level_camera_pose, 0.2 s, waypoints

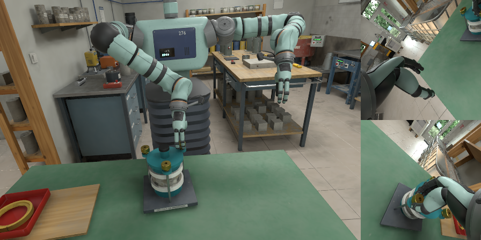R -21 400 670, 1 100 0, -18 0 -98, 22, tips 14 21 104, 21 55 106, 5 57 106. L 331 272 735, 0 100 0, 18 0 98, 56, tips 13 -5 105, 21 -73 106, 6 -73 105. Base. Camera 574, -3 42 91, 100 7 0
R495600417501600500482500402022t500500500i500500500m500500500 L583568434500600500518500598056t500500500i500500500m500500500 B500500500

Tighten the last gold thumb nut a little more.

R494600417499600500478500402005t507519494i498490497m500487495 L582568434500600500518500598056
